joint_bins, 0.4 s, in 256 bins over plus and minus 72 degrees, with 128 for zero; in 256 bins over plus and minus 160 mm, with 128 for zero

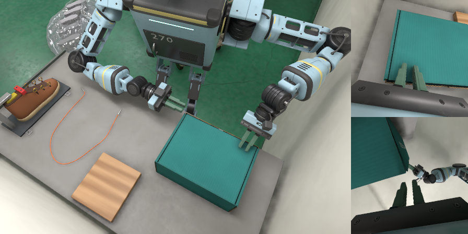R joints 59 30 -75 121 -157 9 -154, 352 109 980, 21 98 1, -97 21 9, 15. L joints 97 94 -87 133 65 -47 31, 434 378 971, 59 -19 -79, -29 -96 1, 15. Torso joints 449. Base. Camera 827 208 1747, -48 -12 -87, -29 96 3

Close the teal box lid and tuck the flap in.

129 129 129 130 129 130 129 34 126 128 126 127 125 131 129 36 128 128 128 128
